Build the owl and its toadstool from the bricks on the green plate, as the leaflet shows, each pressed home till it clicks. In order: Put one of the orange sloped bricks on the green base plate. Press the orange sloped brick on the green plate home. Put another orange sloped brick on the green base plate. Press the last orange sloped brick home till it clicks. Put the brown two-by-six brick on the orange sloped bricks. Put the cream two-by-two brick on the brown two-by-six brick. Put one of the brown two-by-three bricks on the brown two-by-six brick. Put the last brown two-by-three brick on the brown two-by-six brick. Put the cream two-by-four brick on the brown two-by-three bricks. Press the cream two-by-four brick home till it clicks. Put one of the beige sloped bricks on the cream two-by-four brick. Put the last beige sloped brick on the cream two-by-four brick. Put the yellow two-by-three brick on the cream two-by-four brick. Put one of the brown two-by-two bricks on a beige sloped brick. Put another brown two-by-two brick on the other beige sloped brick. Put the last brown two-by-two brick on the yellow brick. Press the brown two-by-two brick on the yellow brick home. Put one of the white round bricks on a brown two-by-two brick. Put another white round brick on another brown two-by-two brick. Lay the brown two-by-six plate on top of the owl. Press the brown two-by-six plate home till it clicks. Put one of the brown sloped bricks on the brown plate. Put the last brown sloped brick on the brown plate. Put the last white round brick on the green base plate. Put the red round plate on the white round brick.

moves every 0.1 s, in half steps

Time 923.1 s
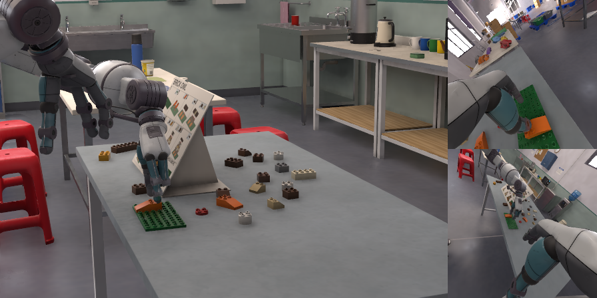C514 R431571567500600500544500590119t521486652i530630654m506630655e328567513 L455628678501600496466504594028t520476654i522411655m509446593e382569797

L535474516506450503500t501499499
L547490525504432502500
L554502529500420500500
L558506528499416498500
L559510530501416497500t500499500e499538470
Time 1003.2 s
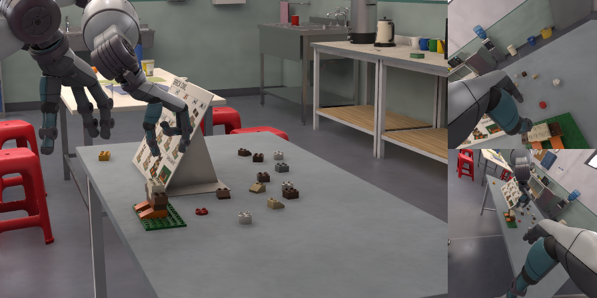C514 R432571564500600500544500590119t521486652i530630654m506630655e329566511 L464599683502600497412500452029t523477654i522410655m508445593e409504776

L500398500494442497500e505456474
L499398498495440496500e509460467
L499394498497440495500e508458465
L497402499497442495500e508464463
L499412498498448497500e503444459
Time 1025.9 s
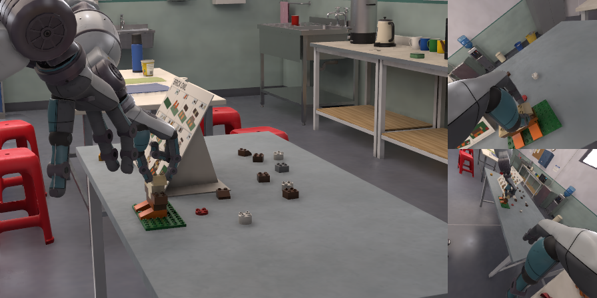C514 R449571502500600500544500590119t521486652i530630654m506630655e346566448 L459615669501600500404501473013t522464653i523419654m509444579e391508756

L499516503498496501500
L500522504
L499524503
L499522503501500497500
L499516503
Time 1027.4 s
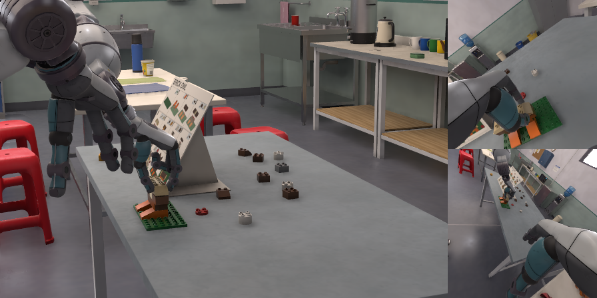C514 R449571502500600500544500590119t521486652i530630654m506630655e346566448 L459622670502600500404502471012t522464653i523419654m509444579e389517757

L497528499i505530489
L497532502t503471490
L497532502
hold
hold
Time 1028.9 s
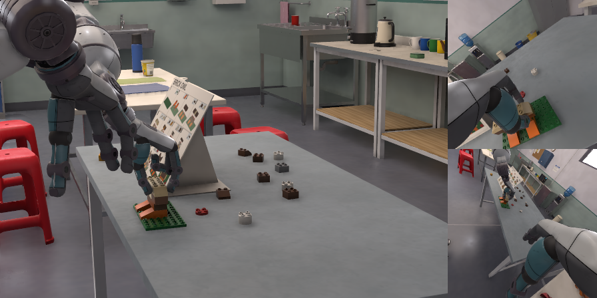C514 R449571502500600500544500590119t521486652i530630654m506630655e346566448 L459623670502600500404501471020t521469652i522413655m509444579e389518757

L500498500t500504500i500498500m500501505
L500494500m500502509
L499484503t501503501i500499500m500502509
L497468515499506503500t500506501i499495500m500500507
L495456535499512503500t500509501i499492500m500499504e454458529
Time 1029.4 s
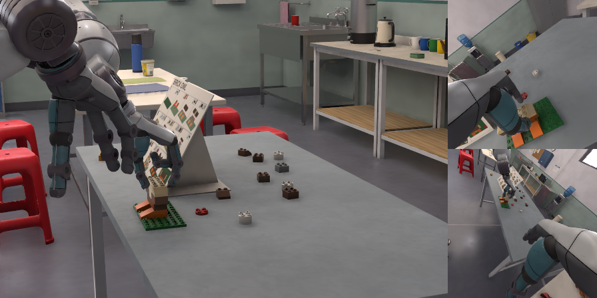C514 R450571502500600500544500590119t521486652i530630654m506630655e346566448 L458618672501600499403501474027t521475653i522409655m509446590e387515759

L491454568499522503500t500509500i499491500m500500503e417452549
L486464599501530502500m500500502e382460564
L483476617500538500500e362470565
L480488623498540501500e355494557
L481492625498540501500m500500501e359504548
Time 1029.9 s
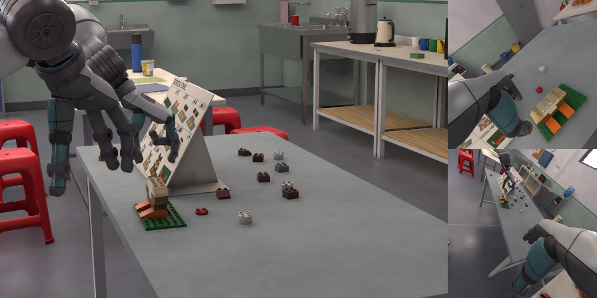C514 R449570502501600500544500590119t521486652i530630654m506630655e346566448 L454610699500600500400500504038t521482653i521402655m509446592e357507773

L478500620498540501500e380498533
L481500606500538500500e413484518
L485498592500532500500
L486502583500528500500e448496507
L486502578500528500500e445518509
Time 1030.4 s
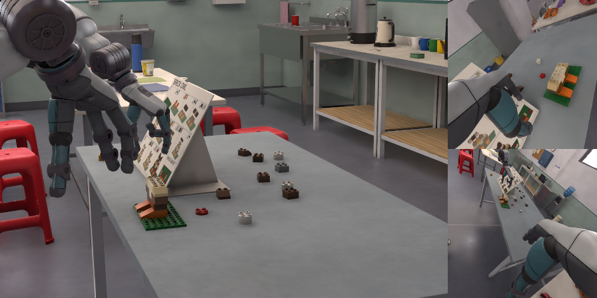C514 R450571502500600500544500590119t521486652i530630654m506630655e346566448 L449610725501600500406501535039t521483653i521402655m509446593e334505779

L484506575501528502500e449538509
L477510576501528502500e447552508
L478506578500530500500e452550505
L475506587500534500500e464536502
L471508593501538502500
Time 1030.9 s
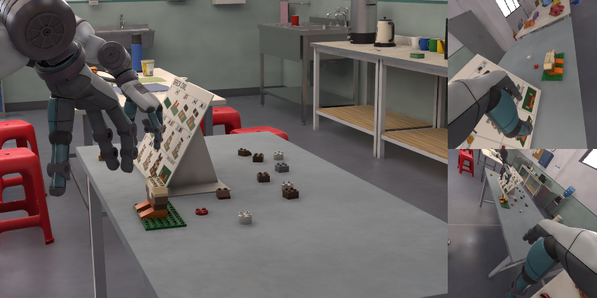C514 R449570502500600500544500590119t521486652i530630654m506630655e346566448 L444611744500600500418501557039t521483653i521402655m509446593e321516780

L466512601501540502500
L463510607500542500500
L456514614501544502500
L454514615501544502500e516504500
L453512613501542502500e528500500
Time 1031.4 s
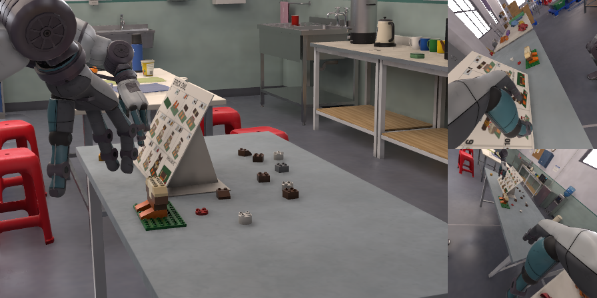C514 R449571502500600500544500590119t521486652i530630654m506630655e346566448 L432615776501600499448501585039t521483653i521402655m509446593e320520780

L451512614501540502500e532504500
L450514615502540503500e540504497
L447518615502536503500
L449518614502534503500
L447528615503530505500
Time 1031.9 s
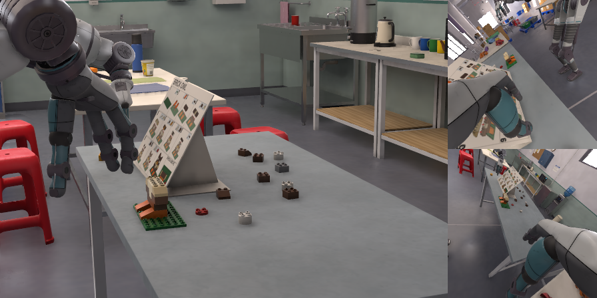C514 R449571502500600500544500590119t521486652i530630654m506630655e346566448 L419618803502600498476502597039t521483653i521402655m509446593e329522780

L450534608505528504500e569522492
L454542599504524502500e579528488
L462542585504520502500e576542483
L470540567505516504500e568558481
L479532543505512504500
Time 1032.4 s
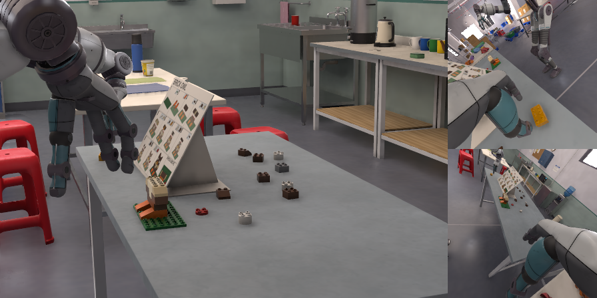C514 R450571502500600500544500590119t521486652i530630654m506630655e346566448 L407629828501600498496502600039t521483653i521402655m509446593e346533776

L491520519
hold
hold
L500500500501500502500
hold
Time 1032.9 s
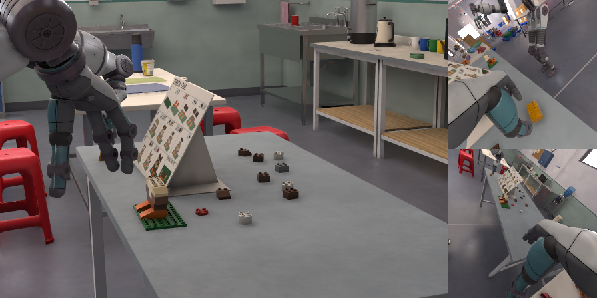C514 R449571502500600500544500590119t521486652i530630654m506630655e346566448 L407630829500600500498500600039t521483653i521402655m509446593e350536775

hold
L489514502
L478526502t500498500i500502500
L476532503t500497500i500503500
L482526501t501488499i502511499m500500497
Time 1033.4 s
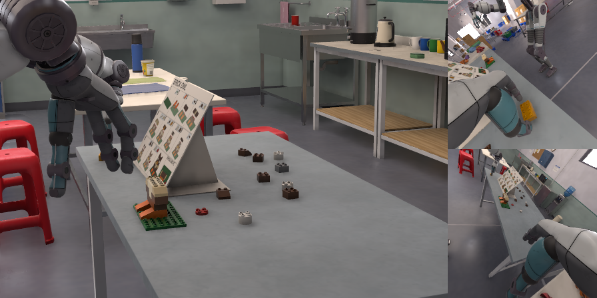C514 R449571502500600500544500590119t521486652i530630654m506630655e346566448 L403635830500600500498500600035t521480653i521404655m509446593e349538775

L490522499t500498500i500502500m500499500
L497514499t501493499i501507499m500500499
L500508500t501485497i502516497m500500497
L500504500t502473494i504527494
Lt502472493i504528493m500500496
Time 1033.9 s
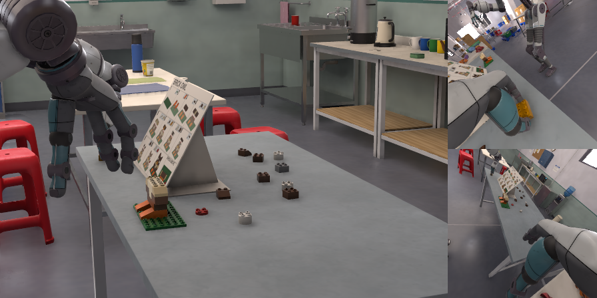C514 R450571502500600500544500590119t521486652i530630654m506630655e346566448 L402638830500600500498500600024t522473652i522412654m509446589e349540774

Lt502470492i504529492m500500496
Lm500500496
L500500500m500500496
L500488500i504528493m500500496
L502474499t502472493i504527493m500500496
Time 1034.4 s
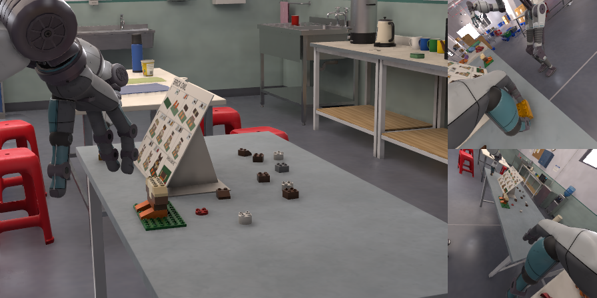C514 R450571502500600500544500590119t521486652i530630654m506630655e346566448 L402636830500600500498500600024t521473652i522411654m509446582e348539775

L509460483500496500500t503474494i504525493m500500497
L519454461500492500500t503477495i504523494m500499498
L534460431500486500500t502479496i503521495m500499498e438446520
L549472406500480500500t502480496i503519496m500499499
L558482389500476500500t502481496i502518496
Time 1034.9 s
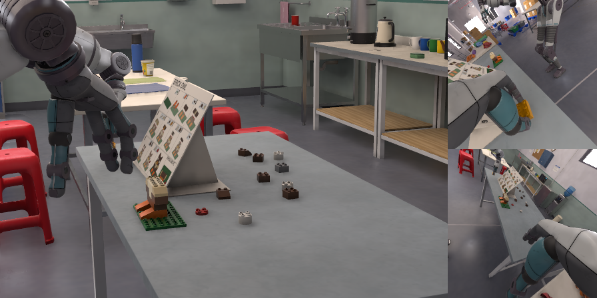C514 R449571502500600500544500590119t521486652i530630654m506630655e346566448 L411627814499600501486499599025t521473653i523411654m509444579e335528779

L560486386499474498500t502482496i502517496
L563488382496474498500e465482504
L561486383496474498500e473482502
L561480383499472498500t502481496i503519496e480486502
L559478384499470498500e478490502
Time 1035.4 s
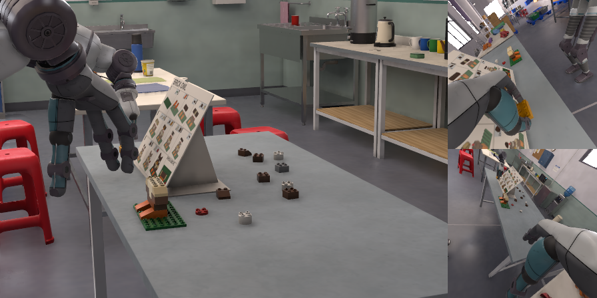C514 R450571502500600500544500590119t521486652i530630654m506630655e346566448 L427622783499600501462498593025t522473653i522411654m509444579e325523780

L557476383498470497500e485492502
L554474382498468497500e487490501
L551472382499464498500e491490501
L546476380497460499500e496490500
L539478384498458497500e496490500
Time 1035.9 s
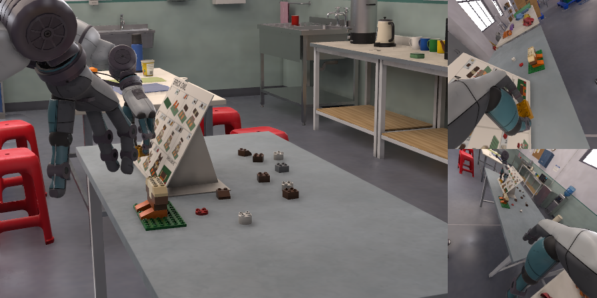C514 R449571502500600500544500590119t521486652i530630654m506630655e346566448 L439617755498600501438498578025t522473653i522411654m509444579e323520780

L536478391498458497500e504486500
L527486400499460498500
L522488411499464498500
L519490417499466498500
L516492421499466498500e524502497
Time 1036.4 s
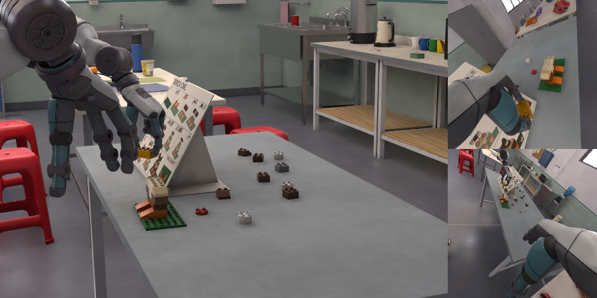C514 R449571502500600500544500590119t521486652i530630654m506630655e346566448 L447612727499600500413499549025t522473653i522411654m509444579e326517780

L516492421499464498500e524518497
L513494420499462498500e526534496
L513494416501462497500e536540495
L513496411502458499500e551546491
L516498400500452500500
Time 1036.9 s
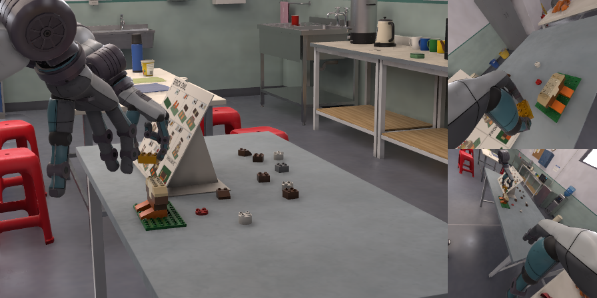C514 R449571502500600500544500590119t521486652i530630654m506630655e346566448 L450610705499600500401499515025t522473653i522411654m509444579e336525779

L517498395501448497500
L514504394501448497500
L511508405502452499500e617538462
L509516428502464499500e599530463
L505518453502478499500
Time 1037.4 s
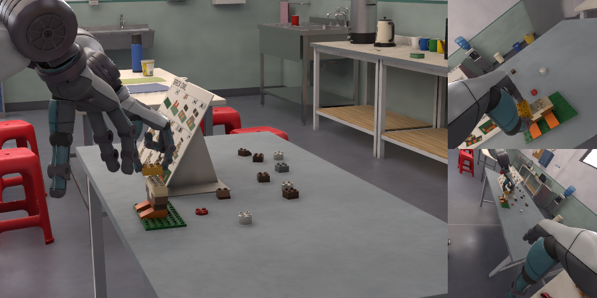C514 R450571502500600500544500590119t521486652i530630654m506630655e346566448 L454613681500600500403500475025t522473653i522411654m509444579e362535771

L500512479501490502500
hold
hold
L500502500500500500500
hold
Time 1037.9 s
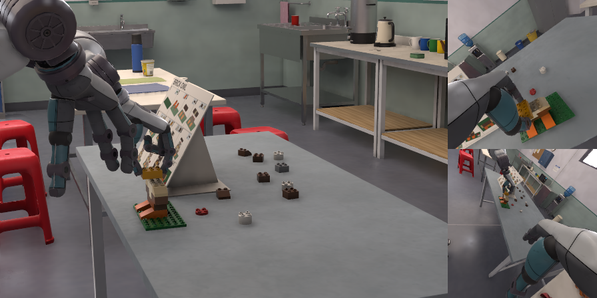C514 R449571502500600500544500590119t521486652i530630654m506630655e346566448 L454613680500600500404500473025t522473653i522411654m509444579e366537769

hold
L503504501
L503508501499500498500
L503512501
L501512502
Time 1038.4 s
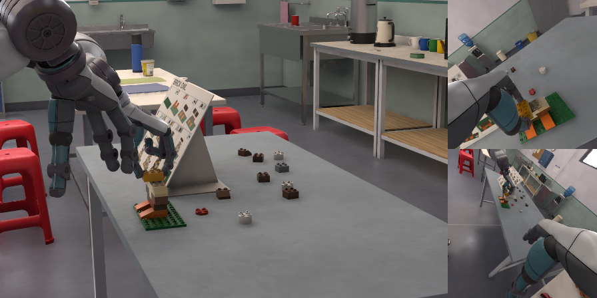C514 R449571502500600500544500590119t521486652i530630654m506630655e346566448 L454615680500600499404500473025t522473653i522411654m509444579e366538769

L499508498
L498504497
L501504497
L505504501
L503504505
